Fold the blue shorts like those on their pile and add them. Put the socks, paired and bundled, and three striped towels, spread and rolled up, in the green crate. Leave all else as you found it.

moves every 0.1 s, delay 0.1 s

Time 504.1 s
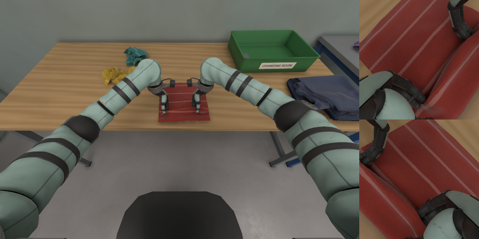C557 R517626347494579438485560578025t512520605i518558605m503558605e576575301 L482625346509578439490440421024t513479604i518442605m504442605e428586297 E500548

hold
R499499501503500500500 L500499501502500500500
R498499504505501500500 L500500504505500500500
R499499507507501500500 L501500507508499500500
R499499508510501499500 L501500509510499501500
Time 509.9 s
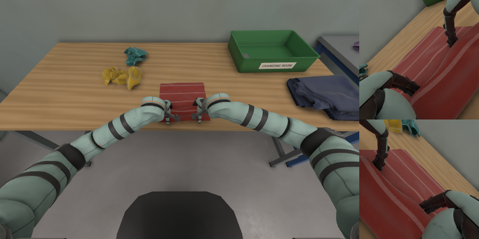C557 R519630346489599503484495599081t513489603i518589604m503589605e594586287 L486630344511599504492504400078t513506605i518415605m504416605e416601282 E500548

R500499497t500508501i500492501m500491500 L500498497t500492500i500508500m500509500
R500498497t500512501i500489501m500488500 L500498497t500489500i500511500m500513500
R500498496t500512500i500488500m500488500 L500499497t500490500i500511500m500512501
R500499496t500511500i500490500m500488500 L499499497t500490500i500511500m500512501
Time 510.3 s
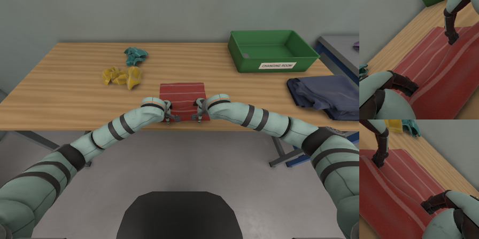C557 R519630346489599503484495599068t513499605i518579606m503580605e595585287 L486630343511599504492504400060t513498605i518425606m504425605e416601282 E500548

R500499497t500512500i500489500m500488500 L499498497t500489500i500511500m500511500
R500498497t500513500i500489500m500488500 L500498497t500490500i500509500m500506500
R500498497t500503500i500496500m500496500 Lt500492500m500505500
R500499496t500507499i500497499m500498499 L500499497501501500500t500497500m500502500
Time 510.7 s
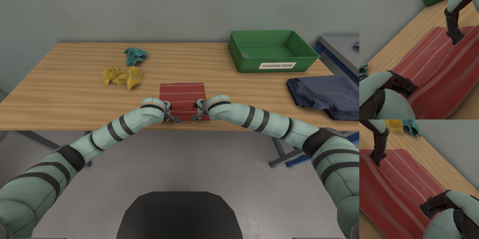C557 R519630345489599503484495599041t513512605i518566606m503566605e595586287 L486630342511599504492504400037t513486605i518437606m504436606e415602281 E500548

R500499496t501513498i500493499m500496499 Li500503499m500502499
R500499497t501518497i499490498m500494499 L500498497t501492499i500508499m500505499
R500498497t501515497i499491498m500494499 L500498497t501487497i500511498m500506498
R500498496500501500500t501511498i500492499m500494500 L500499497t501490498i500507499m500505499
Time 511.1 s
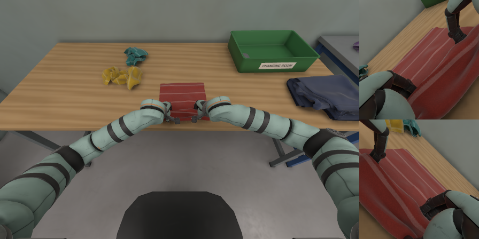C557 R519630344489599503484495599027t513522603i518560605m503563604e596586286 L486630342511599504491505401031t513483605i518441605m504439605e415602281 E500548

Rt500504500i500496500m500495500 L500499497t500495499i500504500m500504500
R499499497t499498501i500499501m500497500 Lt499501500
R500499496 L500498497t499502501i500500501
R500499496t499496502m500499501
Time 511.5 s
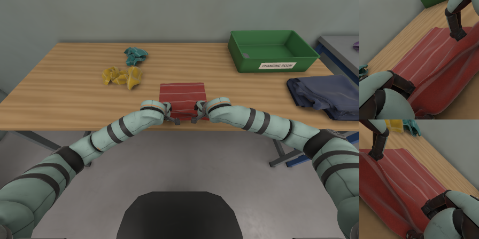C557 R519630342489599503485495599013t514530602i517554604m503556604e596586286 L486630341511599504491505401016t513475603i518448605m504445605e415602280 E500548

R500499497t500497502i500501501 L500499497m500501500
R500499497t500497501 L500499497i500501500
R500499496m500498500 L500499497m500501500
Ri500499500
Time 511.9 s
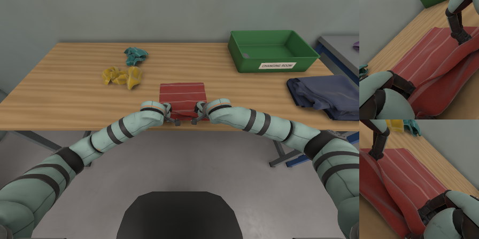C557 R519630341489599503485495599017t513526604i517555605m503556605e596587286 L486630340511599504491505401017t513477604i518448605m504446605e415602280 E500548

Lt500501500
L499498499
hold
Ri500501500
hold
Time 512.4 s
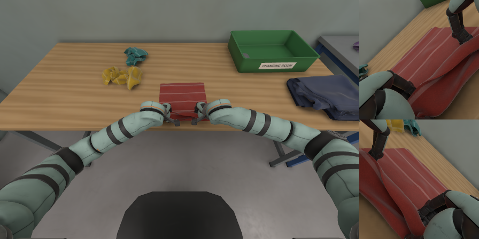C557 R519630341489599503485495599017t513525604i517555605m503554605e596587285 L486630340511599504491505401018t513478604i518449605m504446605e415603280 E500548

Rt500499500 Li500499500
R500498500t499493501i501507501m500507501 L500498500t500506501i500492501m500493501
R500498501t499480502i501518502m500519502 L500498501t500518502i500479502m500481502
R499498501t500473501i500525500m500523501 L500498501t500525500i500472500m500477501
R499498501t500477499i500521499m500521499 L500498501t500521499i500477499m500479500
R500498501m500513498 L500498502m500486499
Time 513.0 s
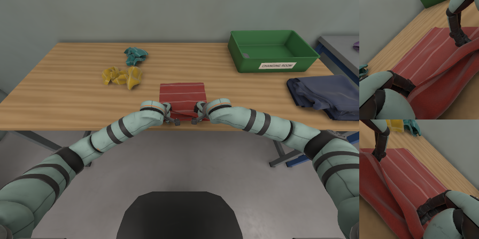C557 R519630342489599503485495599039t512514606i518566607m503565607e596587286 L486630340511599504491505401039t513487606i518436607m504435606e415602280 E500548

R500498501t500494499m500507499
R500498501i500501500 L500499501t500502500
R499498501 L500499502
R499498502 L500498502
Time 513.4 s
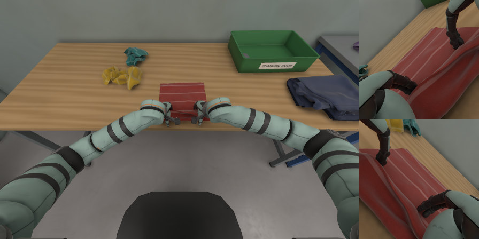C557 R519630342489599503485495599074t512496604i518583605m503582605e596587286 L486630341511599504491505401074t513504604i518418605m504417606e415602280 E500548

R500498502
R500498501 L500498501
R500498501 L500498501
R499498501 L500498501
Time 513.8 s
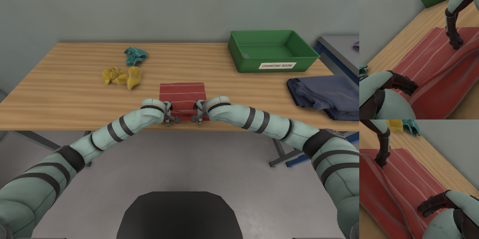C557 R519630344489599503485495599075t512496604i518583606m503583605e595586286 L487630342511599504491505401074t512504605i518418605m504417606e415602281 E500548

R499498501 L500498502
R500498501 L500498502
R500498501500499499500 L500498501499500499500
R500498501 L500498501
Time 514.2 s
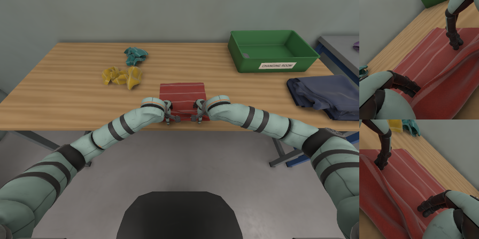C557 R519630344489599503485495599075t512496604i518583606m503583605e595586287 L487630343511599504491505401074t512504605i518418605m504417606e416601282 E500548

R499498501500500500500 L500498501
Le500497503
hold
hold
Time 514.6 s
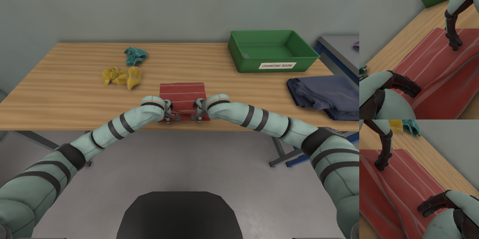C557 R519630345489599503485495599075t512496604i518583606m503583605e595586287 L487630344512599503491504400074t512504605i518418605m504417606e416601282 E500548

R501495499 L500495499501500500500
R501491499501500500500 L499491499
R500488498502500500500 L499488498502499501500
R500485497502500500500 L499485498
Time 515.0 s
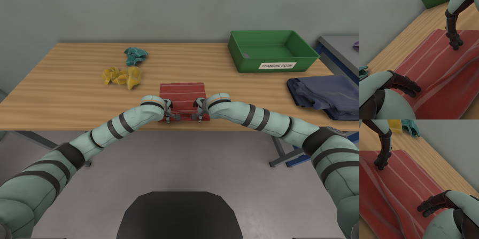C557 R519629345489599503485495599075t512496604i518583606m503583605e595585287 L487629344512599504491505401074t512504605i518418605m504417606e415600283 E500548

R501484497502501500500 L499484497503499500500
R501484497503501500500 L498484496503500501500
R502485495504501499500 L498485495504499502500
R502485493505501498500 L499486493505499502500
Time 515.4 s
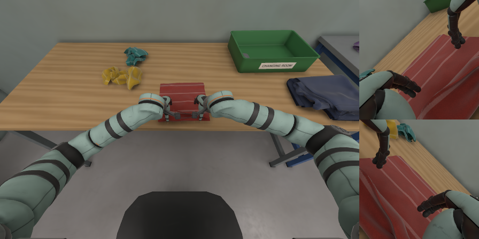C557 R520622344489599507485491599075t512496604i518583606m503583605e596584288 L486622343510599508492509401074t512504605i518418605m504417606e415600283 E500548

R502486491506501498500 L499487491505499503500
R502488489505501498500 L498487490505499503500
R502489488505502498500e502498500 L498488489505499503500e500501500
R502490488505502497500 L498490488504498503500e500501499
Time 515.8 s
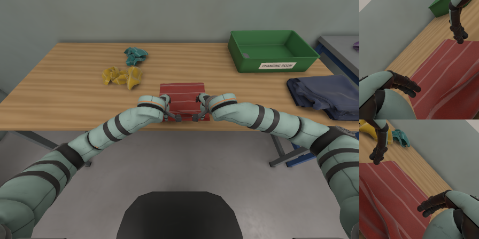C557 R521617341492599515487484598075t512496604i518583606m503583605e598583287 L485616340506599516494516402074t512504605i518418605m504417606e415601282 E500548

R502490487504501497500 L498491488504499502500
R502491487504501498500 L499491488504499502500
R502493489503501499500 L499493490503499502500
R501495493502500499500 L499495493502499502500
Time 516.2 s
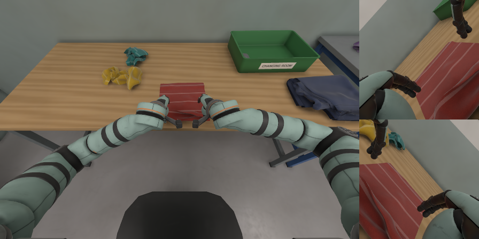C557 R522613336496597523488477597075t512496604i518583606m503583605e599583286 L484613335503597522495522403074t512504605i518418605m504417606e416602281 E500548

R500497496501500499500 L499497496
hold
hold
Li500499500
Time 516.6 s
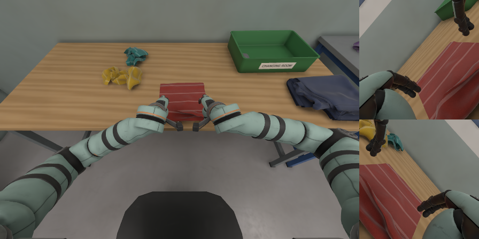C557 R522612335497597524488476596075t512496604i518583606m503583605e599584285 L484612334501597524495524403074t512504605i518418605m504417606e416603280 E500548

Lt514493501i501493498m500497500
Lt539470496i502480492m500485499
Lt549446482i503471484m500471493
Lt534430466i504472482m500463485
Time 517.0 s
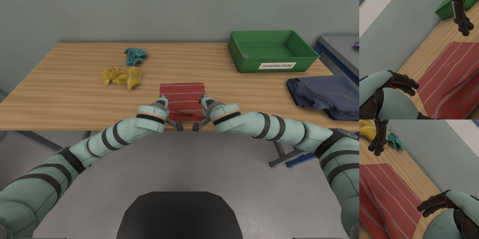C557 R522612335497597524488476596075t512496604i518583606m503583605e599584285 L484612334501597524495524403071t537490605i519405601m504408606e416603280 E500548

Lt501433461
Lm500485490
Lt483477486i500497497m500492492
Lt491492495i500499499m500495494
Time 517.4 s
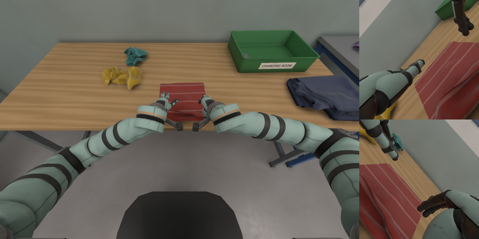C557 R522612335497597524488476596075t512496604i518583606m503583605e599584285 L484612334501597524495524403027t554418566i522383586m503376591e416603280 E500548

Lt494497499
Rt515509502i500506498m500503500 Lt497498500i500500499m500498498
Rt538529497i501516494m500512499
Rt549553482i503531483m500527494
